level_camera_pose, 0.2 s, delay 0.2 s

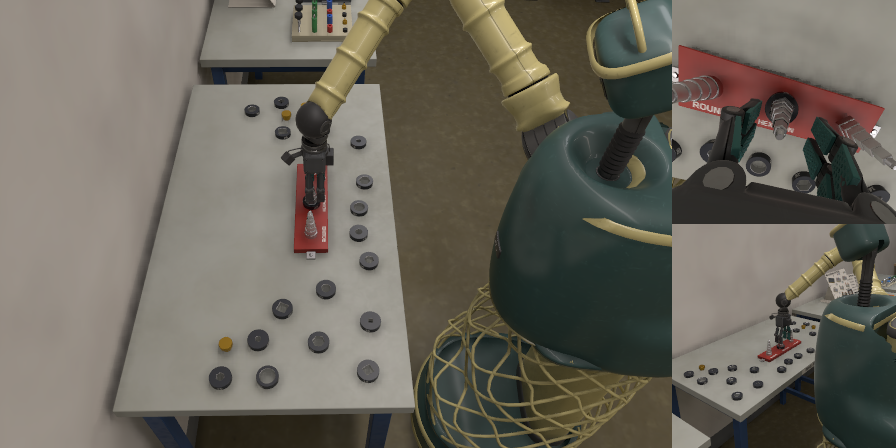R -49 1075 1019, 0 100 0, -1 0 100, 66. Base. Camera 1153, 0 77 64, 100 -1 0
R488769505500600500499500600066 B500500500

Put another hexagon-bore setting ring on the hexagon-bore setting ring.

R500753512500600500506500600066
